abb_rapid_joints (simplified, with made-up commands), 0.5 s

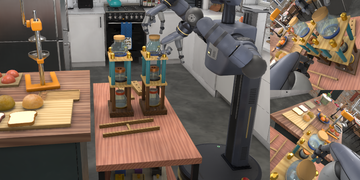R joints 129 -3 -88 73 -88 89 -103, 501 134 411, 1 6 -100, 100 2 1, 51, tips 15 12 124, 25 80 126, 6 76 125, -10 43 56, -22 42 51. L joints 87 72 -51 106 103 -88 -3, 468 319 322, 0 0 -100, -76 65 0, 70, tips 15 11 123, 16 -103 125, 6 -43 74, -10 -40 66, -21 -39 59. Torso joints 589. Base. Camera 865 1621 699, -17 -92 -36, -98 18 0
T_ROB_R: MoveAbsJ [129.2,-2.6,-88.5,73.1,-88.3,88.6,-103.1], v10, fine, tool0;
T_ROB_R: g_MoveTo 51.3;
T_ROB_R: Set_thumb [15.0,11.8,124.5];
T_ROB_R: Set_index [25.2,80.3,125.6];
T_ROB_R: Set_middle [6.1,76.0,125.4];
T_ROB_R: Set_ring [-10.2,42.7,55.9];
T_ROB_R: Set_little [-21.9,42.2,50.7];
T_ROB_L: MoveAbsJ [87.4,72.1,-51.0,106.2,102.7,-88.3,-2.5], v10, fine, tool0;
T_ROB_L: g_MoveTo 69.6;
T_ROB_L: Set_thumb [14.6,11.2,123.3];
T_ROB_L: Set_index [16.0,-103.3,124.6];
T_ROB_L: Set_middle [6.1,-43.4,73.9];
T_ROB_L: Set_ring [-9.8,-40.3,66.1];
T_ROB_L: Set_little [-21.4,-39.2,59.3];
Set_torso [588.7];
Set_base [0.0,0.0,0.0];

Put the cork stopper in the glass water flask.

T_ROB_R: MoveAbsJ [131.2,8.0,-87.9,78.5,-86.2,90.1,-108.2], v200, fine, tool0;
T_ROB_R: g_MoveTo 96.0;
T_ROB_R: Set_thumb [14.9,-12.9,122.7];
T_ROB_R: Set_index [24.3,105.5,124.8];
T_ROB_R: Set_middle [6.3,106.2,124.7];
T_ROB_R: Set_ring [-10.0,42.4,63.3];
T_ROB_R: Set_little [-20.9,39.2,58.4];
T_ROB_L: MoveAbsJ [87.3,72.2,-51.0,106.2,102.7,-88.3,-2.6], v10, fine, tool0;
T_ROB_L: g_MoveTo 72.4;
T_ROB_L: Set_thumb [14.6,12.3,122.6];
T_ROB_L: Set_index [15.0,-106.0,123.7];
T_ROB_L: Set_middle [6.1,-43.4,74.0];
T_ROB_L: Set_ring [-9.8,-40.3,66.3];
T_ROB_L: Set_little [-20.4,-39.3,58.6];
